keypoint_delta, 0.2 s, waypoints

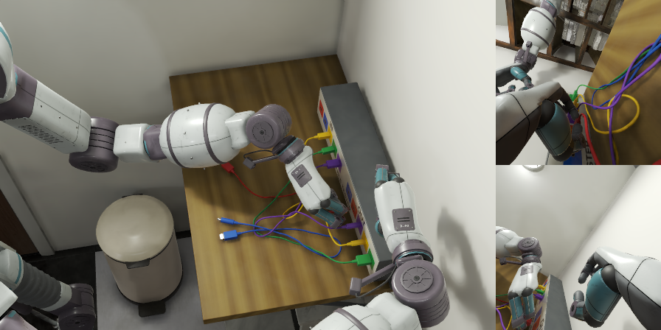R 248 981 632, 3 73 68, -4 -68 73, 8, tips 24 38 133, 26 79 135, 9 55 93. L 197 1157 708, 68 73 -3, -20 22 95, 1, tips 25 -43 133, 27 -72 135, 9 -56 78. Base. Camera 1205, -1 81 59, 100 1 0

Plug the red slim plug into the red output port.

R499500500501503497500496503t500500499i500501500m500499500 L500500500501498495499500504t501496498i501504498m500500501 B500500500
